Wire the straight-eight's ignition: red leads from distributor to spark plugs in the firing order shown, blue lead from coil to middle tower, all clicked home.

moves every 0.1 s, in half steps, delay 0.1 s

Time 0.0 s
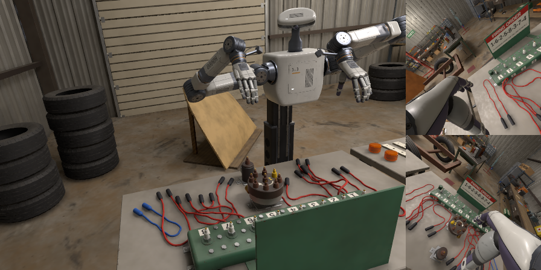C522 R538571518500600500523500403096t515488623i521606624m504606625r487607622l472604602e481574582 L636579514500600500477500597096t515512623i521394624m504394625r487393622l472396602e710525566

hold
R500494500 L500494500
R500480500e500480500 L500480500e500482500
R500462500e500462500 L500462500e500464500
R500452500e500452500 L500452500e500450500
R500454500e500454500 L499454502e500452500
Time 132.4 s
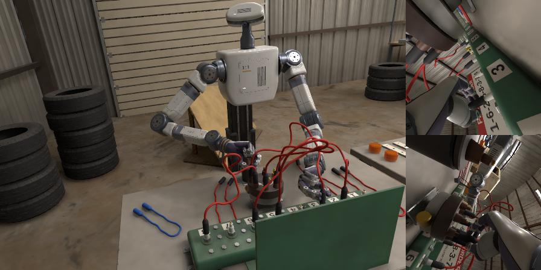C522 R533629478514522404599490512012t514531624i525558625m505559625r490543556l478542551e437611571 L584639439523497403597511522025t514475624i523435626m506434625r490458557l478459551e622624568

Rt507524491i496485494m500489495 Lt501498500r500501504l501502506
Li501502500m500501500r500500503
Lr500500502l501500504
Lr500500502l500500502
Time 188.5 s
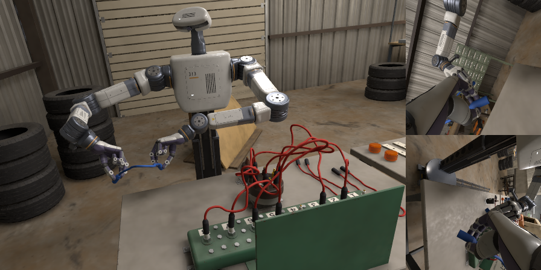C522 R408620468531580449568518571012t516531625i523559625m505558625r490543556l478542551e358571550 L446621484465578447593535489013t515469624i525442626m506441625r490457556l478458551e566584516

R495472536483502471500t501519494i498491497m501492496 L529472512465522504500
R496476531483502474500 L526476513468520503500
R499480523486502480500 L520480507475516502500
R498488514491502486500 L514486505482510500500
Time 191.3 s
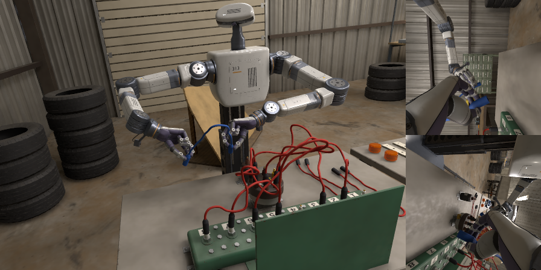C522 R474612479555561443564513575013t516531625i523559625m507558625r490543556l478542551e406560560 L516612494460557428591530473013t515469624i524441626m506441625r490457556l478458551e636581542

hold
hold
hold
hold
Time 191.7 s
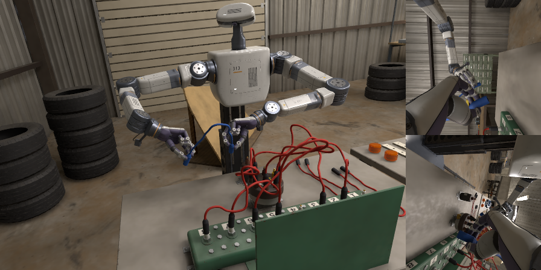C522 R473612478555561443564513575013t515531625i523559625m507559625r490543556l478542551e406560560 L516612494460557428591530473013t515469624i524441626m506441625r490457556l478458551e636581542

hold
hold
hold
Re500512503 Le500500500
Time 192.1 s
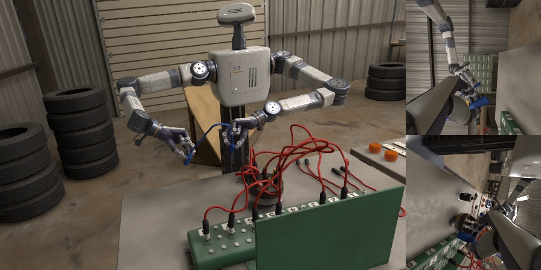C522 R474612479555561443564513575013t515531625i523559625m507559625r490543556l478542551e407560560 L516612494460557428591530473013t515469624i524441626m506441625r490457556l478458551e636581542

hold
Re500522506
Re500522506
Re503532503
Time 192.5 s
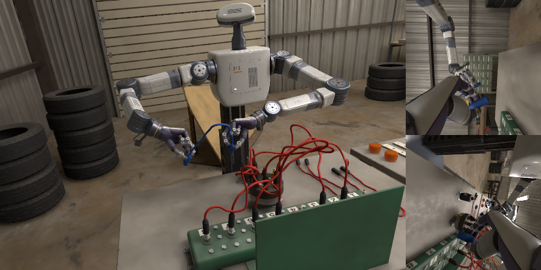C522 R474612478555561443564513575013t515531625i523559625m507559625r490543556l478542551e407562560 L516612494460557428591530473013t515469624i524441626m506441625r490457556l478458551e636581542

Re503532505
Re503538508
Re507546504
Re510558506
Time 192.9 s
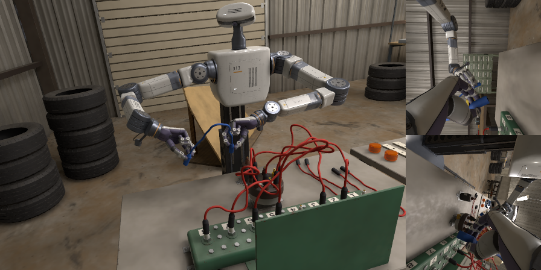C522 R473612479555561443564513575013t515531625i523559625m507559625r490543556l478542551e407568561 L516612494460557428591530473013t515469624i524441626m506441625r490457556l478458551e636581542

Re514564505
Re520570504
Re526576504
Re530574500
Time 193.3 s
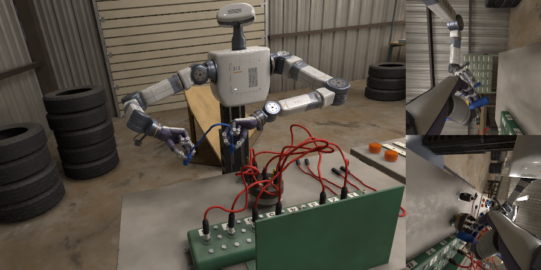C522 R473612479555561443564513576013t515531625i523559625m507559625r490543556l478542551e411584562 L516612494460557428591530473013t515469624i524441626m506441625r490457556l478458551e636581542

R507500504e527562503 L507490501497502500500
R513502509498500499500e517542507 L514476502492506501500
R527504521497502495500e510532519 L534460506483514501500
R539508532495504490500e506530532 L555454511476522500500
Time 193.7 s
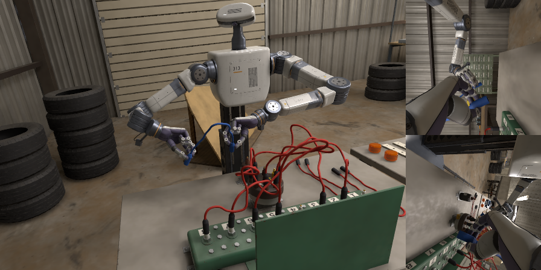C522 R474612479555560443564513575013t515531625i523559625m507559625r490543556l478542551e414592563 L517610494459555428591530471013t515469624i524441626m506441625r490457556l478458551e638579542

R554508542494504489500 L577462512469526499500t502481494i498512496m500509496
R563510550492504488500 L592484514467528501500t503478493i497514495
R567510554492506488500t502520493 L604512515467528501500t503476491i497515494m500511494
R567512554492506485500 L613532514469526502500t503475491
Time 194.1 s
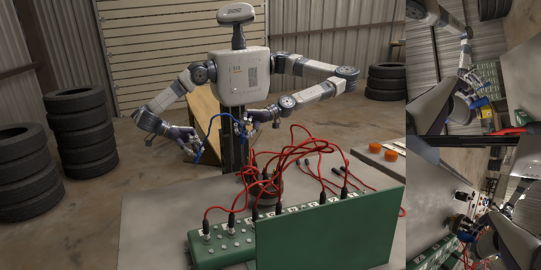C522 R484614486558554439567512573013t515531625i523559625m507559625r490543556l478542551e416598570 L530603496447541426585523452013t515469624i524442626m506441625r490457556l478458551e650568548

R566512553492504485500 L616548514470526500500
R567512554492504485500e519538551 L611560513473524500500m499511495
R568512552493504486500 L582554492476520500500
R568512552493506486500 L546546469483514501500
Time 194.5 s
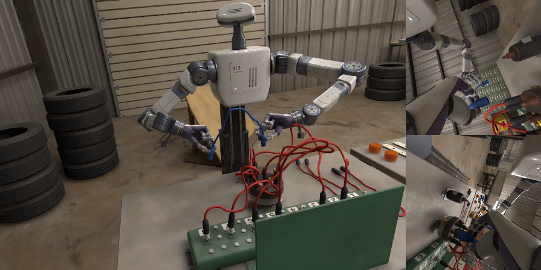C522 R497615496560545434571509570013t515531625i523559625m507559625r490543556l478542551e420606580 L551610499434526429575512435013t514469624i523442626m507441625r490457556l478458551e662567559

R566512553492506485500t502521493 L507530450489510501500t505474490
R566514553491506486500t502520494 L484518446t504480493i498512496m499509496
R566514553491504486500t502522493i499490497m499490496 L473508449t504482494i498511496m500508496
R567512554492504488500t502519494i499491497m499491496 L470502452
